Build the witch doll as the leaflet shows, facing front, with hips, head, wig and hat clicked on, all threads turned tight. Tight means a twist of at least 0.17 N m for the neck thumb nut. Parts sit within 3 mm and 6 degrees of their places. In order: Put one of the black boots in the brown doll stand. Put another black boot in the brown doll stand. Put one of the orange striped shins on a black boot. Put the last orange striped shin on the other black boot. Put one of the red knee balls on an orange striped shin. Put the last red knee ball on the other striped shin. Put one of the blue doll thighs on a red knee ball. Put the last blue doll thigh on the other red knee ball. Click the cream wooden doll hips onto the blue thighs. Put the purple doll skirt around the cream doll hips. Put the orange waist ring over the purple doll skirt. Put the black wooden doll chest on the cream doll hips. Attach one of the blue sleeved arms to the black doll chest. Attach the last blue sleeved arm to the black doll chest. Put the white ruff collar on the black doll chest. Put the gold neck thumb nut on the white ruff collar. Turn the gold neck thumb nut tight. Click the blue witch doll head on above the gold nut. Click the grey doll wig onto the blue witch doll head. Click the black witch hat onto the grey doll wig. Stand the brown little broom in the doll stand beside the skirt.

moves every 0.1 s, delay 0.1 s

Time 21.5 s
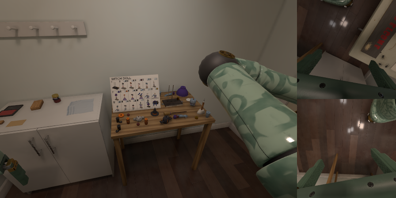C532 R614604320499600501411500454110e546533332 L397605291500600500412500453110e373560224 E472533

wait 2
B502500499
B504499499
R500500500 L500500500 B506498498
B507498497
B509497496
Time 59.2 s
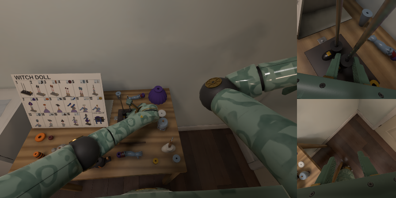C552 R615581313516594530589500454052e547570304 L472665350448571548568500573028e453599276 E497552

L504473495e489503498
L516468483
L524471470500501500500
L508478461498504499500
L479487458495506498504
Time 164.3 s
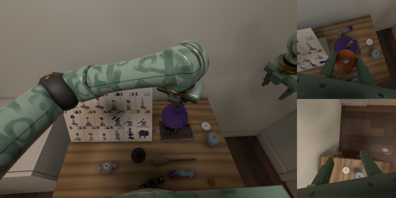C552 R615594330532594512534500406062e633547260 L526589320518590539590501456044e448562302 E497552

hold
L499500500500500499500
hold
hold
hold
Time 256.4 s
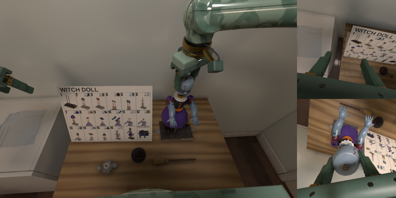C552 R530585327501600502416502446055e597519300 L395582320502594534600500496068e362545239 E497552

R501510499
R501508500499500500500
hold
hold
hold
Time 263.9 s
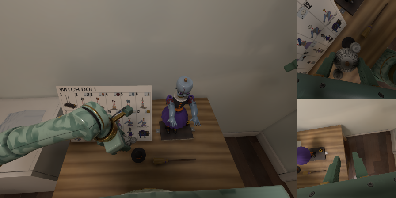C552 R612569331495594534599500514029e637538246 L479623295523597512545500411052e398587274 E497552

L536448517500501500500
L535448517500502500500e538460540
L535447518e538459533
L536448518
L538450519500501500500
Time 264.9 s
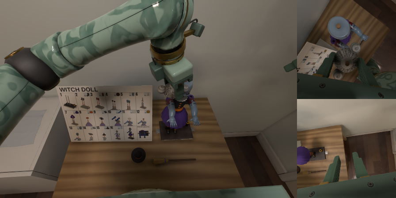C552 R612569331495594534599500514029e637538246 L521574315523597509540499409052e441548305 E497552

L515500508
L504501503
hold
hold
hold
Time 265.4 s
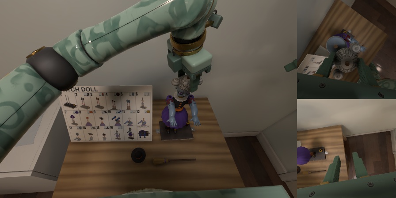C552 R612568331495594534599500514029e637538246 L529573320524596510540500408052e450548304 E497552

L500500500
hold
L500499501
hold
hold
L500500499
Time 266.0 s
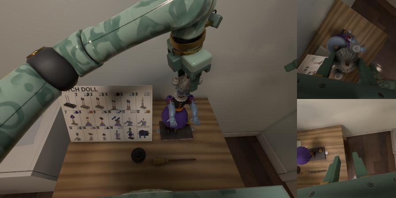C552 R612568331495594534599500514029e637538246 L529573320524596510540500408052e450548304 E497552

hold
L501500504
L503500514
L505500520
L505500520
L504502514
L502504507
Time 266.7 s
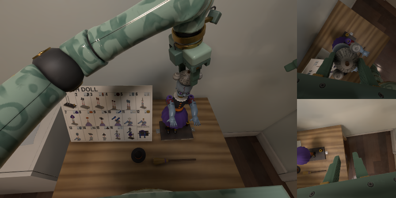C552 R612569331495594534599500514029e637538246 L531573326524597510539499408052e454548304 E497552

L501506502
L500507500
L500506499
L499502500
hold
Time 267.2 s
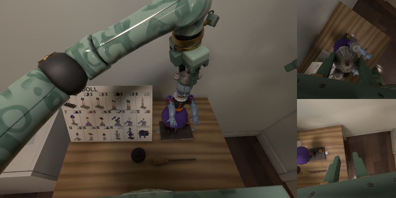C552 R612568331495594534599500514029e637538246 L531577329524597510540500408052e455551303 E497552

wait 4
L500499499
hold
hold
L499500499
hold
hold
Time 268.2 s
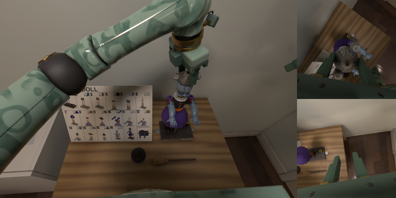C552 R612569331495594534599500514029e637538246 L531577329524596510540500408052e454551303 E497552

L500503499
L500506500
L500507500499500500500
L500506500
hold
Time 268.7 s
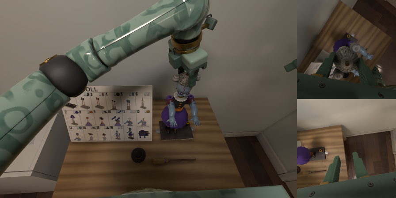C552 R612568331495594534599500514029e637538246 L531579329524597510540499408052e454552303 E497552

hold
hold
L500501499
L500499499500500500500
L500498499
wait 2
L500498498500500500513
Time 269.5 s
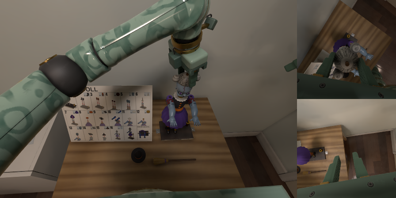C552 R612568331495594534599500514029e637538246 L531578329524597510540499408052e454552303 E497552

L500499498
hold
hold
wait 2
L499486500
L497473498500499500497
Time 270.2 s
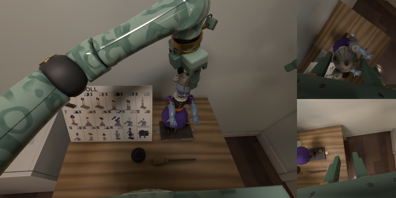C552 R612569331495594534599500514029e637538246 L531578329524597510540499408065e454552303 E497552

L486468489500491501500
L471474478499481502500
L457489468498472502500
L451507462498468502496
L454528465498470502500
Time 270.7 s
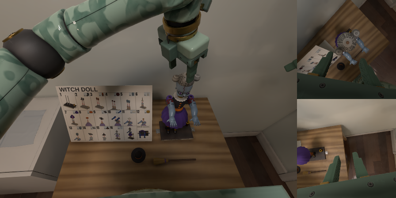C552 R612569331495594534599500514029e637538246 L521566321520597515560500420062e443539306 E497552

L462543471499475501500e466512497
L471555477499481501500e475529497
L478561482499485500500e482538495
L482563485499488500500e485543493
R500499500 L483562486500489500497e486544490
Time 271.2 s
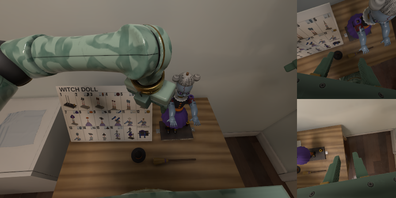C552 R612569331495594533599500514029e637538246 L503589307512597520588500452058e426547304 E497552

L483562486501489500500e487545486
L483562486501488500500e486545483
L483561486501488500500e486545479
L483561486501489499500
L484560487501489499500
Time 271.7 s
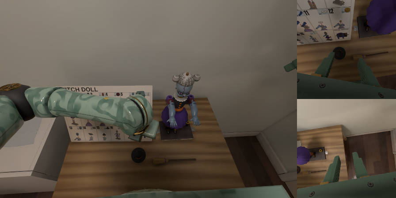C552 R612569331495594534599500514029e637538246 L495619301507597523595500469055e419571297 E497552

L485556488501490499497
L488544490501492500500
L491531493501494500500
L496516496
hold
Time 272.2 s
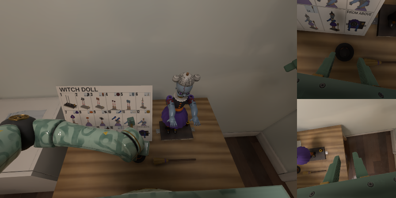C552 R612569331495594534599500514029e637538246 L487648295503597526599500487052e414586285 E497552

L500500500
hold
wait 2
L500513501
L501527502
L501535502
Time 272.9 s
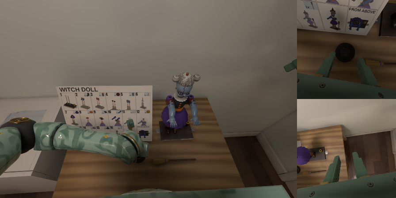C552 R612569331495594534599500514029e637538246 L487650294503597526599500488052e414588284 E497552

L502536502
L501533501
L500527500
L500514500
L500504499500500499500
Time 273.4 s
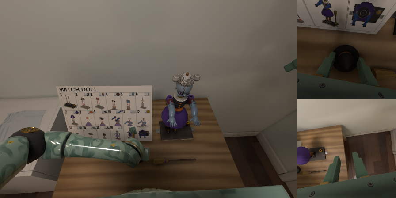C552 R612569331495594534599500514029e637538246 L487669295503597526599500488052e417594280 E497552

hold
hold
hold
L500500500500500500460
L500500500500500500460
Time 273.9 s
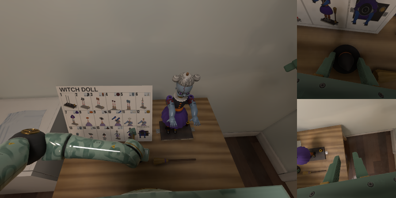C552 R612569331495594534599500514029e637538246 L487671295504597526599500488052e417594279 E497552

L500500500500500500467
hold
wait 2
L500486500
L501470500
L505453502
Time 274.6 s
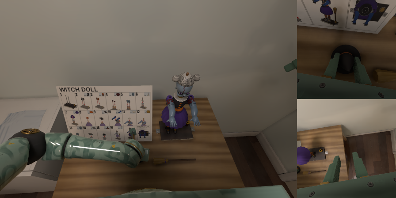C552 R612569331495594534599500514029e637538246 L487669295504597526599500488032e417594280 E497552

L509442505500501500500
L512436507500502501500
L514434508500502501500
L515434508
L515433508500502501500
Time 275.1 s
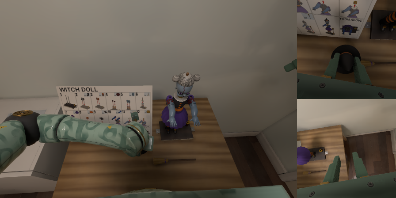C552 R612569331495594534599500514029e637538246 L492639298504596526599499486032e418582290 E497552

L515433507
L515433507500502501500
L515434508e518446520
L515434508499501500500e517447514
L515434508499502500500e517446509
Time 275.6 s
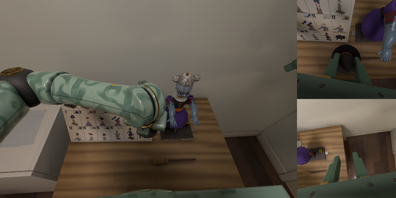C552 R612569331495594534599500514029e637538246 L499608302505596526598500483032e427557303 E497552

L517435509500502500500e518446505
L525440513500503500500e524455502
L535448518500504500500e532467500
L544462523500505500500
L548477526501506500500
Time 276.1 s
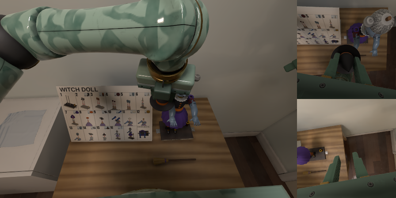C552 R612569331495594534599500514029e637538246 L512573309506597525598500478032e439532305 E497552

L542489523501505499500
L531497517501504499500
L516500509
L506501503
L500501500501500499500
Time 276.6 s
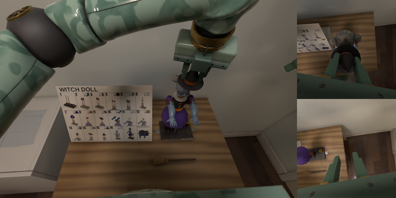C552 R612569331495594534599500514029e637538246 L530566318507597524596500471032e457531303 E497552

hold
hold
L500500500
hold
L500500506
L500500516
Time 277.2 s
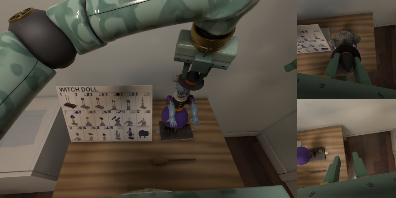C552 R612569331495594534599500514029e637538246 L531566318508597525596500471032e457532303 E497552

L501500523
L501501525
L501502521
L501504511
L500506504
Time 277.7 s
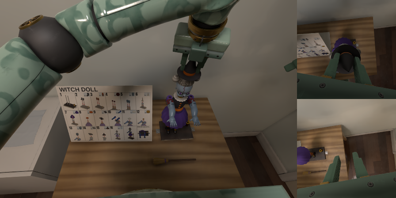C552 R612569331495594534599500514029e637538246 L531567328508597524596500471032e459534303 E497552

L500507501
L500506500
hold
hold
hold
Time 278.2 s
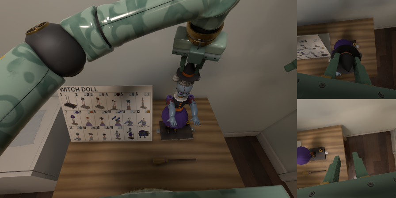C552 R612569331495594534599500514029e637538246 L531570330508597525596500471032e459537303 E497552

hold
L499502499
L499505499e499509500
L499507500e500509500
L500507501
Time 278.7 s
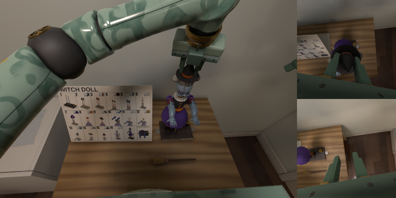C552 R612569331495594534599500514029e637538246 L531571330508597525596500471032e459538303 E497552

L500508501
hold
hold
L500504500
L500500500
L500499499
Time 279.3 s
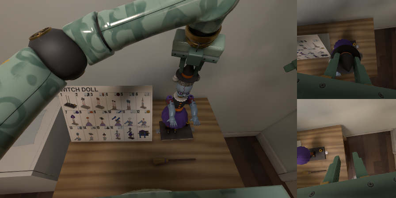C552 R612569331495594534599500514029e637538246 L531571330508596525596499471032e459539303 E497552

L500499499
hold
hold
L500499499500500500513
hold
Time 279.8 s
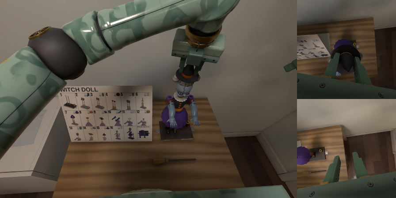C552 R612569331495594534599500514029e637538246 L531571330508597525596500471033e459538303 E497552

L500500499
hold
hold
hold
R488500491497494499500 L500485500
R475500481492486498500 L499469500
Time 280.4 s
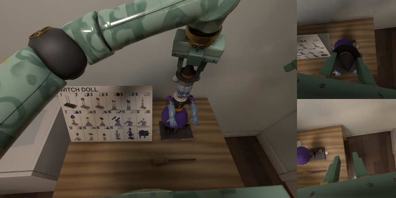C552 R612569331495594534599500514029e637538246 L531571330508597525596500471045e459538303 E497552

R461500470487478497500 L496452500
R451500463484473495500 L489446500500499500500
R446502459483469493500 L468461501501498500500
R446505459484468491500 L445484503501497500500
R447512460485469489500e488493537 L431499505501496500500
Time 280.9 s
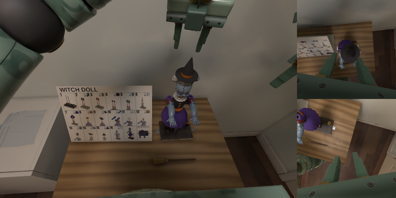C552 R592570316494599510586499551029e635537254 L525550330508596525596500472045e455523302 E497552

R450521462486470487500e484493541 L428503505501496500500
R456531465488472487500e480498544 L430505503501496500500
R461540468490475488500 L431505503500496500500
R464546471493477489500 L430505503500496500500e439512486
R466548473494478489500 L430505504500496500500e442515482
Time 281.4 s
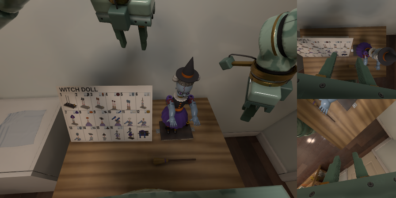C552 R567585296520597490546500589029e626536275 L487551332507596529598499479045e421525302 E497552

R467549475495479489500 L429506504501496501500e445517478
R468549476497480489500 L430505504501496501500
R469550476498480489500 L430505503501496501500
R471550478499481489500 L430505503501496500500
R476555483499484492500 L430504503501496500500
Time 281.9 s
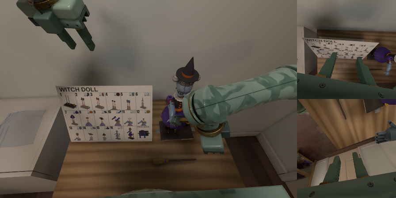C552 R550611283543590496510500600029e601550299 L450553335505595531599499486045e393533290 E497552

R483559488500489495500 L431504504501496500500
R493563493500494497500 L432504504501496501500e472517468
R499564497e499550476 L433504504501496501500
R502564499 L434504504501496500500
R502560500 L437504503501496500500
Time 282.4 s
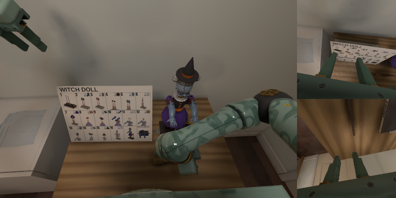C552 R544644279551586502496501600029e584576299 L414555337503594533600499492045e376542273 E497552

R502548500 L449503503501497501500
R502533500 L464502502501498501500
R502517501 L482501501
R502506501 L494500500
hold
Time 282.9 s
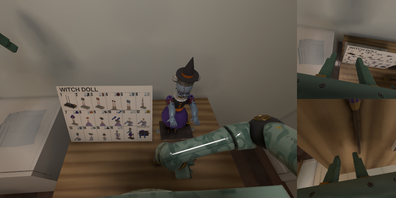C552 R544662279550586501496501600029e585591287 L395557338502594534600499496045e370545264 E497552

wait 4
L501499500
hold
L501500500
hold
hold
R499502509500499500500
